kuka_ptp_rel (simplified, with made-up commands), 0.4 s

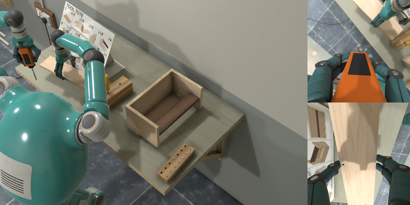R joints 133 2 -95 54 -63 79 82, 441 216 97, 0 0 -100, -99 11 0, 79, tips 0 -50 146, 12 46 146, -12 46 147. L joints 153 96 -75 131 -36 106 17, 247 236 336, -1 -1 -100, 50 -87 0, 35, tips 0 26 144, 12 -26 146, -12 -26 146. Torso joints 416. Base. Camera -685 -941 1605, 57 32 -76, 46 -88 -3

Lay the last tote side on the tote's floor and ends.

R: PTP_REL {A1 1.89, A2 14.61, A3 3.45, A4 13.87, A5 -0.59, A6 3.37, A7 -16.08}
R: GRIP(64.1)
L: GRIP(19.9)
